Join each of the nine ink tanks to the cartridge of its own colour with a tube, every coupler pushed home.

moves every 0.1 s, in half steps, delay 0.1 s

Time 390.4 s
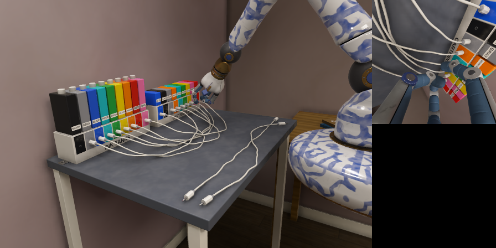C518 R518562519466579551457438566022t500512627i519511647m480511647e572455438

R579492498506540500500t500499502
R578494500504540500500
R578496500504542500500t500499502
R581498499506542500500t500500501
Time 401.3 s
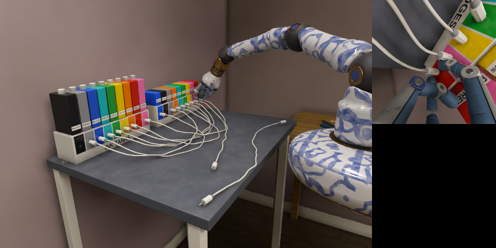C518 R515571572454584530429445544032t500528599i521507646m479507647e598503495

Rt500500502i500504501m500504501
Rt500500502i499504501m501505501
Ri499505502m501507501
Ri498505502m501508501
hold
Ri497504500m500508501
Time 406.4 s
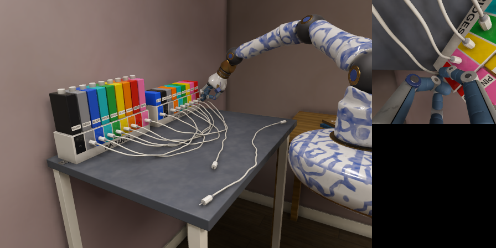C518 R521572568452582532431443544020t500516622i511515645m490516645e607497495

Rt500497505i506499501m490500502
Rt500499503i505497501m495494501
Rt500499503i503496501m499493500
Rt500499501i502497501m501494500
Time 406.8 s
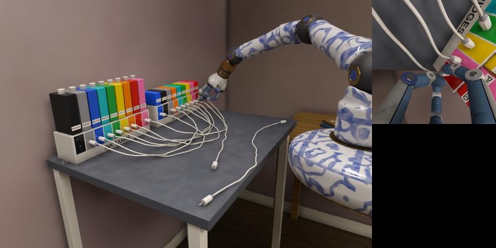C518 R521572568452582532431443544025t500512629i517515646m480518647e607497495

Rt500500498
hold
Rt500501497i500499500
hold
R502496496
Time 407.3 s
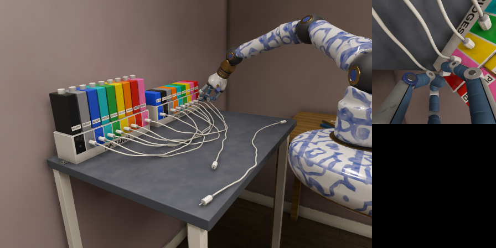C518 R521572568452582532431443544022t500512626i520512647m481512647e607497495

R507482477500498500500
R515468454500496500500
R514464428499490502500
R508470408499484502500t500500501
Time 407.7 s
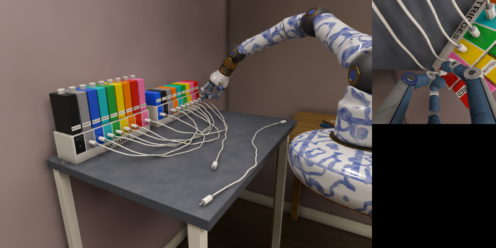C518 R523567559451582530430442542022t500513626i520512647m481512647e612488491

R501478399501478503500
R496482394501474503500
R492486393500470504500t500499502e542478483
R490490394498470504500e539486488
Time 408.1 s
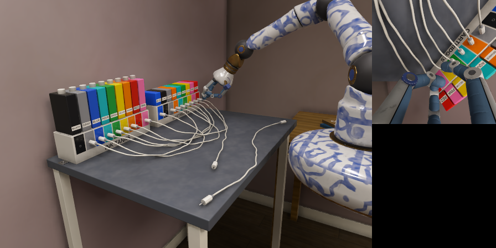C518 R522563540445580524426440530022t500513627i520512647m481512647e618480486

R488490393498470504500e532488490
R486492393498470504500t500499502e526490489
R488494393500470504500t500500501e521494491
R487496395500472504500t500501498e518496492
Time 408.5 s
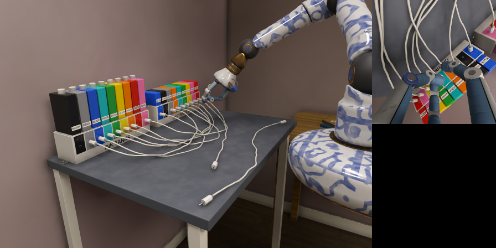C518 R520562517440579512422438514021t500511630i520512647m481512647e624476483

R485496394498472504500t500501497
R483496394498470504500
R483496394498470504500t500500498
R485498394498470504500
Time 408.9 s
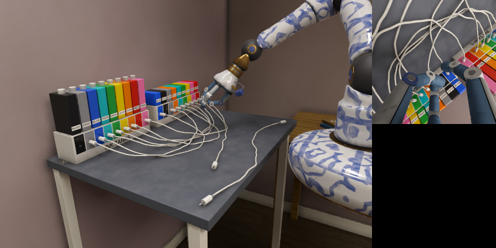C518 R516561491436577498423436496022t500512627i520512647m481512647e626473481

R485498394498472504500
R483498394498472504500
R483498394498470504500
R484500396498470504500t500500501
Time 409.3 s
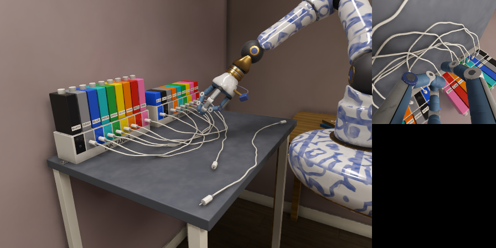C518 R513560468436575484427434480022t500512626i520512647m481512647e623472480

R484500396498472504500
R485500394497472503500t500500501
R485500394497472503500t500500501
R484502396497472503500
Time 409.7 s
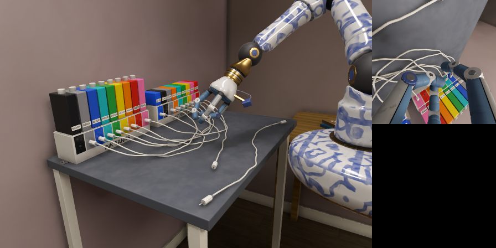C518 R510561448439574472433433468022t500512627i520512647m481512647e618472481

R482502395498472504500t500499502
R484502396497472503500
R484502396497472503500
R484504396497472503500t500501498
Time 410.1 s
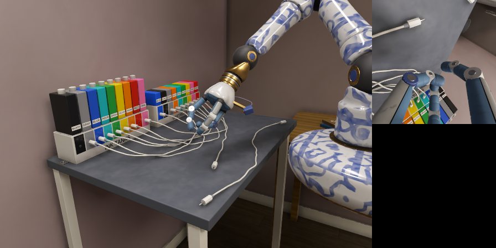C518 R507561425444572459442431457021t500511629i520512647m481512647e606472480

R484506396497472503500t500501497
R484508396497472503500
R484510396497474503500
R485514399497476503500
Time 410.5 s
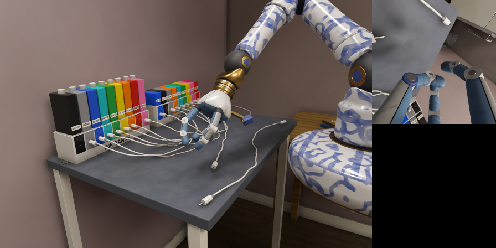C518 R503563400453570446455428446022t500512626i520512647m481512647e585475476

R489522417499482502500
R491526438499490502500
R495518465
hold
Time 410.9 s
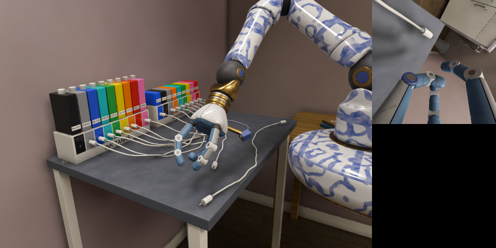C518 R501568386458569441461428443022t500512626i520512647m481512647e572474469

Rt500500501
hold
R501496503500498500500
R508484516500494500500t500500502e525530545
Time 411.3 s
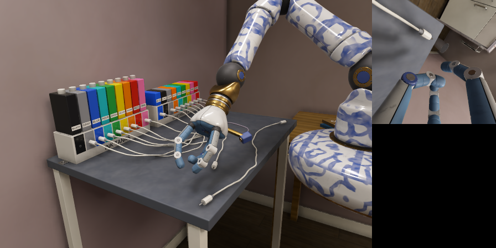C518 R501567386458569441461427443022t500512627i520512647m481512647e573475469

R515470537501492498500t500499502e548558578
R526468563500486500500t500499502e571592601
R534476581500478500500e584614601
R539486590498474499500t500501498
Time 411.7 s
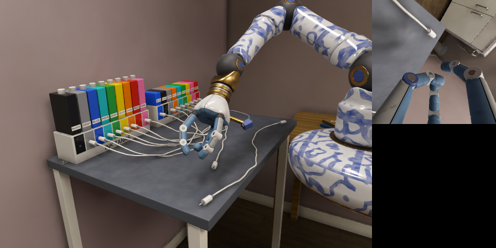C518 R506562398464570438467428439021t500511630i520511647m481512647e586492488

R538494591498474499500t500501497
R539506590500474500500t500501497
R539516585500476500500
R529530566499480497500
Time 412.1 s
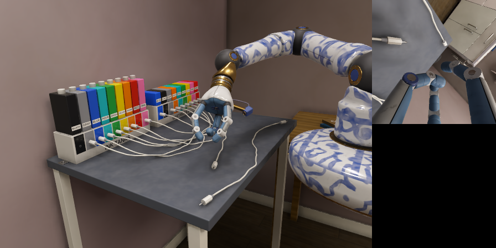C518 R515562417476569432478428434022t500513626i520511647m481512647e602510497

R518538544501484498500
R509528521
hold
Rt500500501
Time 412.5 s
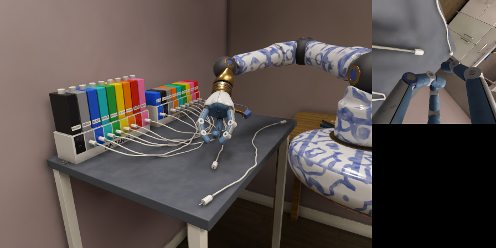C518 R518568423481569430483428433022t500513626i520511647m481512647e604515498

hold
R500504500
R500524500t500499501
R499546497e493532501
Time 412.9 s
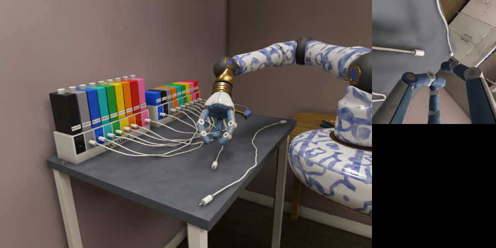C518 R518570423481570431482428433022t500512627i520511647m481512647e604516498

R499560497t500499502e495536502
R500562500500502500500e497532501
R500552500
R500538500t500501498
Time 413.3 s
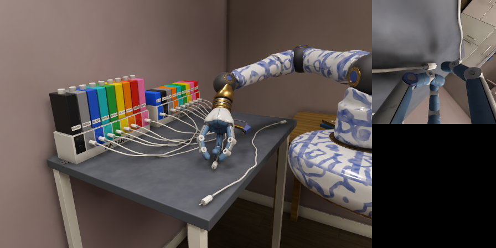C518 R518581422481569430482428433022t500511629i520511647m481512647e603522499

R501520498t500501497
hold
Rt500498499
Rt500498499
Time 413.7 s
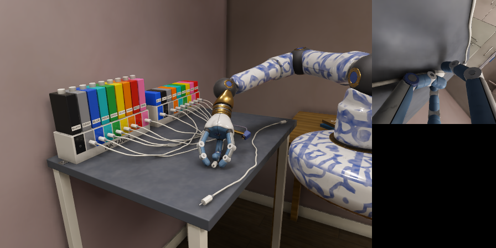C518 R518584423481570431482429432023t500514625i520511647m481512647e602524499

Rt500498501i492495500m508495500
R501504498
Ri491495499m509494499
Rt500498502i490494497m511493496
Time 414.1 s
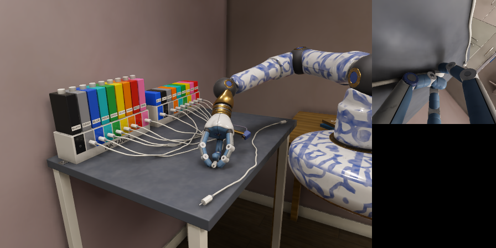C518 R518584423481570431482429432015t500514624i514508648m487508648e602523499

Rt500498502i489493496m512492495
Rt500498502i489492496
Rt500498502m510493495
Rt500498502
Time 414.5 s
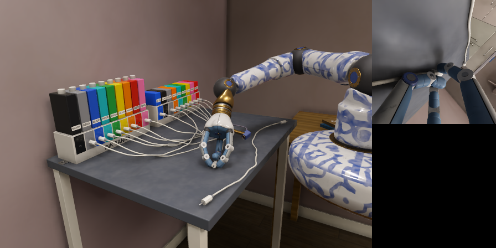C518 R518584422481570431482428432012t500513626i513507648m488507648e602524499

Rt500498503
Ri490494495m511494495
hold
Rt500498498
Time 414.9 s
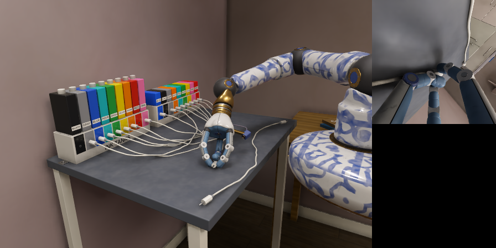C518 R518584423481570431482428433011t500513627i512507648m488507648e602524499

Rt500494502
Rt500504494
Rt500515484m510495495
Rt500516482
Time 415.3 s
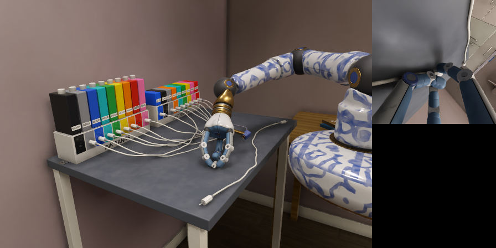C518 R518584423481570431482428433013t500515623i512507648m488507648e602524499

Rt500510486i489493495
Rt500503493
Rt500500496
Rt500500496m511494495
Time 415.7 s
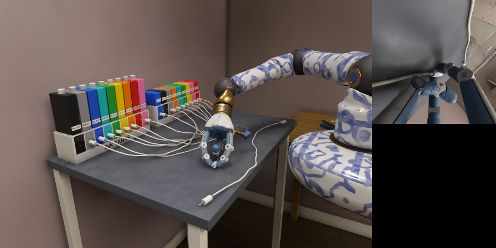C518 R518584423481569430482428433022t500528605i512507649m488507648e603524499

Rt500500496
hold
Ri489492494
hold
Rt500500501
Rm511495495
R498502499t500500501
R497480501501504498500t500500501
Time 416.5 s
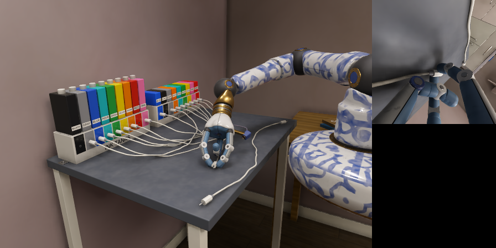C518 R518584423481569430482428433021t500528602i512507649m488507648e602524499

R494456504503510499500
R491440511503522499500i489498495m510499496
R483440519503532499500i489501496
R479450526503536499500
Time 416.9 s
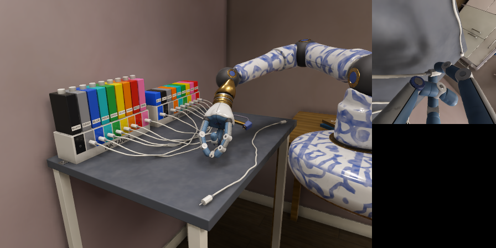C518 R515573425471571435471429435019t500528602i512502648m488504648e606513498

R474460531503538499500i490501497m510499496
R470468535503538499500e514442486
R468472536503538499500e507444483
R465478538503538497500
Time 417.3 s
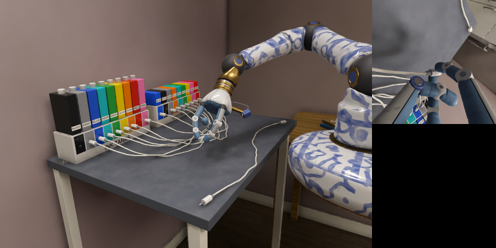C518 R508566433456572447454431444020t500528602i513503648m488505648e609500495

R464482539503538497500
R464486539503538499500
R464490539503536499500
R464492541503536497500
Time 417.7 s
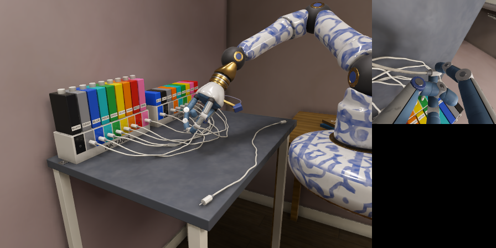C518 R501563440445574461440433456020t500528602i513503648m488505648e608489491

R462494540502538496500
R464496541502538496500
R464496541502538496500
R464496541503538497500
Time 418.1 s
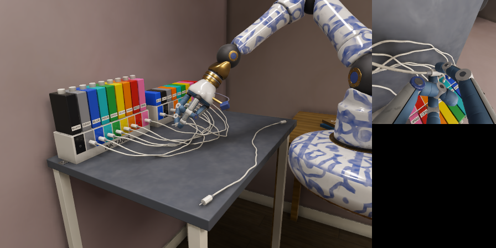C518 R492562451439576479428435476020t500528602i513503648m488505648e598471477

R462496540504538495500
R462498540502540494500
R462498540502540496500
R462498540502538496500
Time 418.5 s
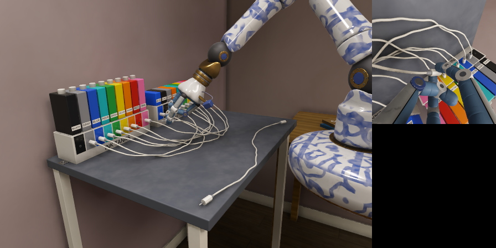C518 R484561460437578498422437497020t500528602i513503648m488505648e586461461

R462500540502538496500
R461504542502538496500
R462506540500538494500
R462508540500538494500
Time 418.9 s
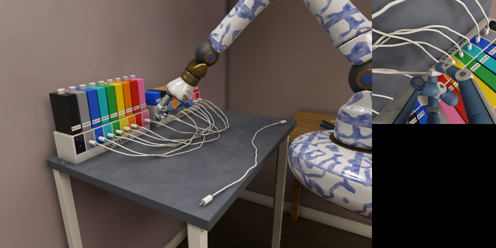C518 R475562469441580514423439519020t500528602i513503648m488505648e573460449

R462514540500538496500e441522459
R458522539500538496500e438532468
R457530541500536496500e436540476
R461538536502526496500e442546489
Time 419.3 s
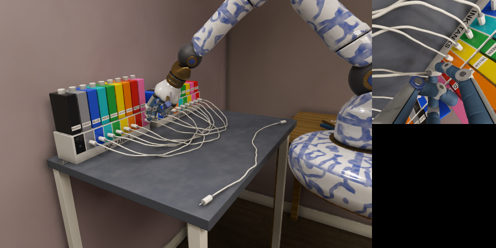C518 R466565478449581528429442540020t500528602i513503648m488505648e561466443

R469542528502514496500
R483530515501506498500
R496514505
hold
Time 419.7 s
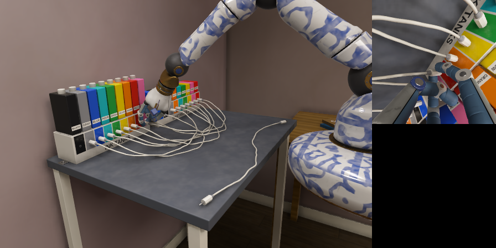C518 R462571482452582531431443545020t500528602i513503648m488505648e555472443

hold
hold
hold
R497502501500508500500
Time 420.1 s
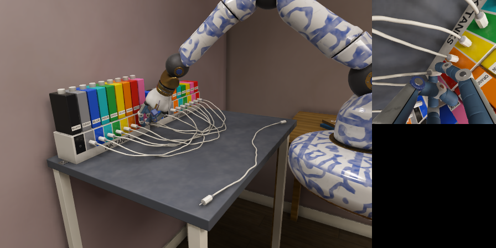C518 R462571482452582531431442544020t500528602i513503648m488505648e555472443

R494504504501512498500
R491502505501510498500
R491500507
R488500508
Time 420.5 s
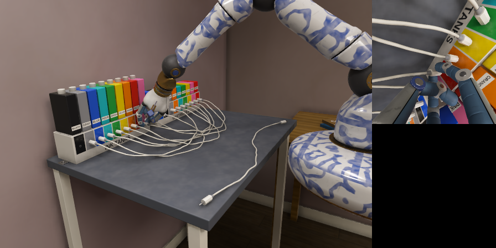C518 R461571483455582535434443549020t500528603i513503648m488505648e553473441

R491500507
R495500502
hold
hold
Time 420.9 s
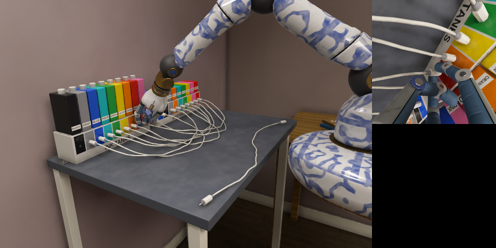C518 R459571484455582535434443549020t500528602i512503648m488504648e552475442

hold
R497498503
R491498505
R491500507
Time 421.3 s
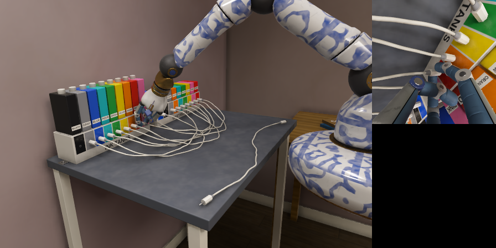C518 R459571484455582535434443549020t500528602i512503648m488504648e552475442

R491500507
hold
hold
hold
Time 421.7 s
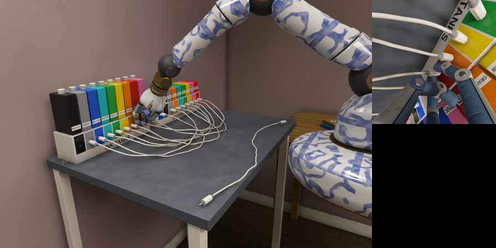C518 R458571485455582535434443548019t500528602i512501648m488503648e552476443

Rt500500498i507504499m493504499
Rt500500499
Ri507504499m493504499
Rt500500501i508506501m493506501
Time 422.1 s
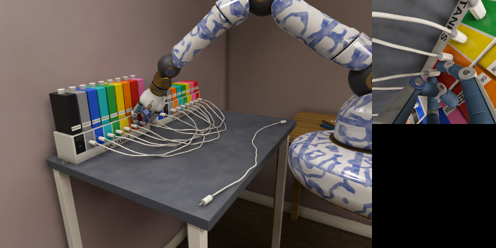C518 R458571485455582535434443548028t500528601i518505646m482506646e552476443

Rt500500501i503505500m497505500
Ri501504500m500503500
Ri499504500
Ri498506500
Ri498507501
Ri498508501
